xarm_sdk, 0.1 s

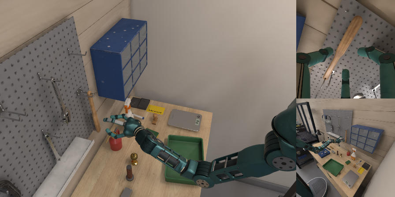R 764 -120 364, 100 -3 -6, 3 100 2, 60, tips 0 -39 153, 33 19 152, -34 19 153. Camera 350 552 1170, 23 -72 -65, -95 -31 0
arm.set_servo_cartesian([764.0, -119.8, 363.8, 158.7, 86.4, 156.9])
arm.set_gripper_position(346)
arm.move_thumb(0.0, -38.6, 152.6)
arm.move_index(32.6, 18.8, 152.4)
arm.move_middle(-33.5, 19.3, 152.6)

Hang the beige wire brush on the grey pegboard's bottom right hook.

arm.set_servo_cartesian([729.1, -120.2, 363.4, 157.4, 86.5, 155.7])
arm.move_thumb(0.0, -39.4, 152.3)
arm.move_index(32.5, 18.8, 152.0)
arm.move_middle(-33.4, 19.4, 152.7)
